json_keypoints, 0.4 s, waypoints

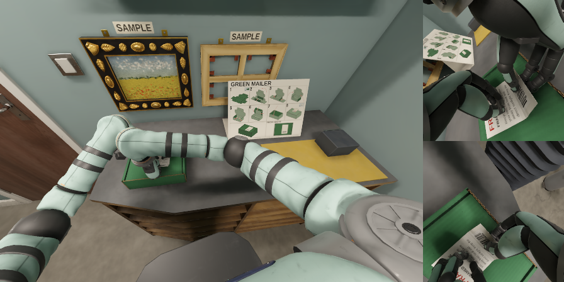R 451 72 91, 68 -8 -73, -72 11 -68, 0, tips 13 35 103, 17 43 105, 3 43 103. L 499 62 86, 1 3 -100, -2 100 3, 9, tips 12 -28 104, 18 -49 105, 3 -50 105. Base. Head -18 44. Camera 106 -24 568, 64 -22 -74, -31 -95 2
{"right": {"points": [369.1, 81.1, 178.2, 457.8, 70.5, 97.4, 443.3, 72.7, 83.7], "thumb": [12.7, 34.7, 102.8], "index": [17.2, 43.1, 104.5], "middle": [3.4, 43.0, 103.4]}, "left": {"points": [498.0, 58.3, 205.5, 498.5, 76.7, 86.0, 498.9, 47.9, 85.1], "thumb": [11.6, -27.8, 104.3], "index": [17.6, -48.8, 104.8], "middle": [3.4, -49.8, 105.3]}, "base": [0.0, 0.0, 0.000], "head": [-0.313, 0.763]}

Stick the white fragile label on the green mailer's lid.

{"right": {"points": [369.6, 81.0, 181.9, 458.2, 70.6, 101.0, 443.7, 72.8, 87.4], "thumb": [12.7, 35.6, 102.3], "index": [17.2, 42.7, 104.1], "middle": [3.3, 43.0, 102.9]}, "left": {"points": [498.5, 59.8, 196.0, 498.3, 78.2, 76.6, 498.7, 49.5, 75.6], "thumb": [13.6, -28.8, 104.3], "index": [17.9, -50.4, 105.4], "middle": [3.4, -50.1, 105.5]}, "base": [-0.1, 0.0, 0.000]}
